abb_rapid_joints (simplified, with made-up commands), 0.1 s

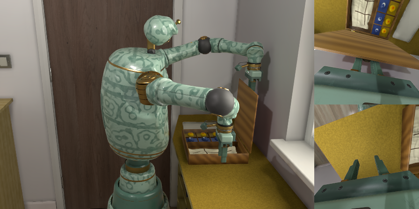R joints 108 50 -124 127 -122 77 -124, 369 -215 137, 0 1 -100, 0 100 1, 46. L joints 115 18 -104 68 -106 107 -165, 575 112 320, 0 0 -100, -1 100 0, 23. Torso joints 324. Base. Camera 56 -1457 808, 3 94 -33, 100 -3 0
T_ROB_R: MoveAbsJ [108.3,50.1,-123.6,127.5,-121.7,77.0,-124.1], v10, fine, tool0;
T_ROB_R: g_MoveTo 45.8;
T_ROB_L: MoveAbsJ [114.7,17.6,-104.0,68.1,-105.8,107.2,-165.3], v10, fine, tool0;
T_ROB_L: g_MoveTo 22.8;
Set_torso [324.1];
Set_base [0.0,0.0,0.0];

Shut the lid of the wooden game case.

T_ROB_R: MoveAbsJ [108.3,50.1,-123.6,127.5,-121.7,77.0,-124.0], v10, fine, tool0;
T_ROB_L: MoveAbsJ [115.0,19.0,-103.6,71.3,-106.0,106.9,-163.4], v150, fine, tool0;
T_ROB_L: g_MoveTo 18.9;
Set_base [0.1,0.1,0.0];
